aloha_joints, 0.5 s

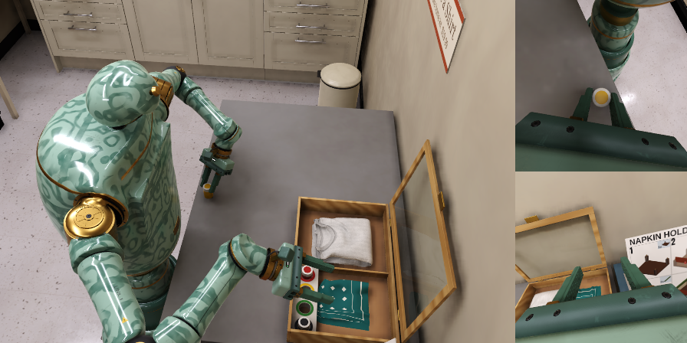R joints 88 60 -87 126 40 -81 -75, 577 -246 322, 93 -1 -36, -1 -100 1, 69. L joints -16 64 -14 133 107 -94 -58, 186 250 50, -31 -43 -85, -82 57 1, 31. Torso joints 351. Base. Camera 501 -816 1261, -9 69 -72, 99 12 -1
[-0.278, 1.123, -0.242, 2.317, 1.867, -1.639, -1.016, 0.28, 1.532, 1.040, -1.516, 2.201, 0.690, -1.410, -1.313, 0.63, 0.351, 0.000, 0.000, 0.000]

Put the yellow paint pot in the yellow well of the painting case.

[-0.187, 1.210, -0.214, 2.431, 1.992, -1.659, -0.855, 0.25, 1.532, 1.040, -1.516, 2.199, 0.690, -1.408, -1.314, 0.63, 0.351, 0.000, 0.000, 0.000]
